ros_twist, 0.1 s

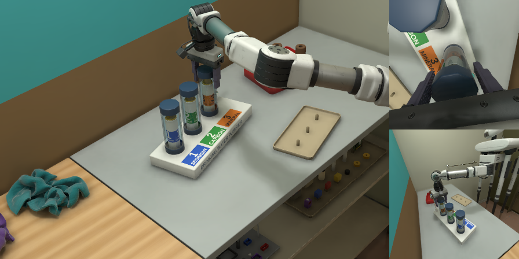R 846 145 1015, 1 0 -100, 99 10 1, 70. Base. Camera -278 1194 1949, 61 -53 -59, -70 -71 -8

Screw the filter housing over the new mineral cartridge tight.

twist: {linear: {x: 0.000, y: 0.000, z: 0.000}, angular: {x: 0.00, y: 0.02, z: 2.08}}
gripper: {position: 0.070}
cmd_vel: {linear: {x: 0.000, y: 0.000}, angular: {z: 0.00}}
